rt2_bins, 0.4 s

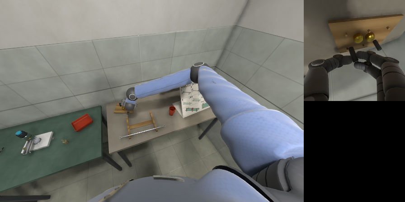R 799 117 59, 70 15 -70, 13 94 33, 5, tips 0 -16 158, 15 13 160, -15 9 159. Base. Camera 137 -14 790, 67 -9 -74, -14 -99 0

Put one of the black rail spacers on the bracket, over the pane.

0 118 126 138 128 128 128 253 128 128 128 128 128 128 128 128 128 128 128 128
